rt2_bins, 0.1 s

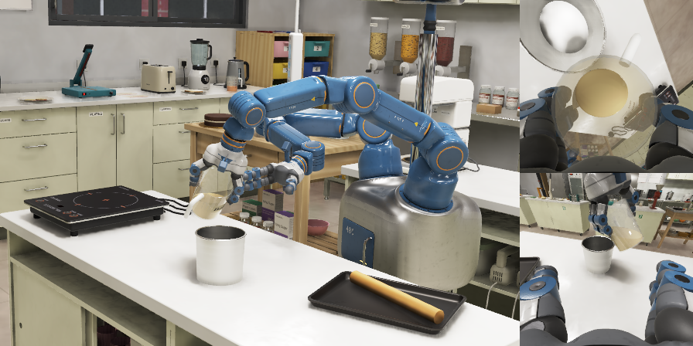R 507 73 191, 84 49 -23, 50 -86 0, 115, tips 0 -72 116, 15 70 118, -15 70 118. L 688 146 214, 24 -31 -92, 87 -36 35, 77, tips 0 50 116, 16 -50 117, -15 -48 117. Camera 1317 1858 650, -39 -89 -21, -92 39 4

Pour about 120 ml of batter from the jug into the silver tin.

0 128 128 128 128 128 128 0 128 128 128 128 128 128 128 128 128 128 129 124 119 128 127 118 128 128 128 128 128 128 128 128 128
